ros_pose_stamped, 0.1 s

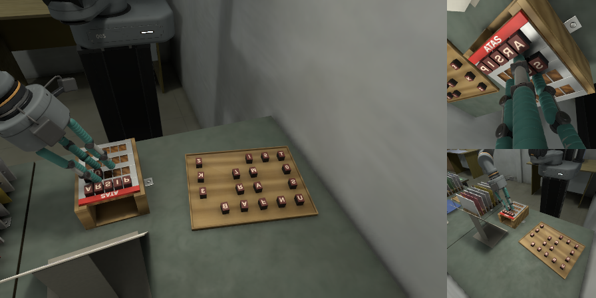R 564 -72 106, -1 39 -92, 1 -92 -39, 30. Camera 1000 28 562, -65 27 -71, 34 94 5
pose: {position: {x: 0.5642, y: -0.0721, z: 0.1061}, orientation: {x: -0.980, y: -0.005, z: 0.003, w: 0.201}}
gripper: {position: 0.0305}

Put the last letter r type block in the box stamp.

pose: {position: {x: 0.5662, y: -0.0654, z: 0.1217}, orientation: {x: -0.980, y: -0.005, z: 0.004, w: 0.201}}
gripper: {position: 0.0299}
